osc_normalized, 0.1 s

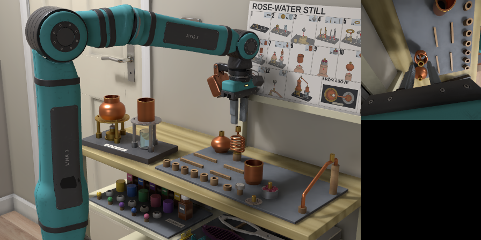R 604 -51 140, 0 0 -100, -99 -12 0, 31. Camera -443 -1133 598, 58 76 -29, 80 -61 0

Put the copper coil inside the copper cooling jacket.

[-0.001, -0.002, -0.026, 0.000, 0.000, 0.000, 0.44]
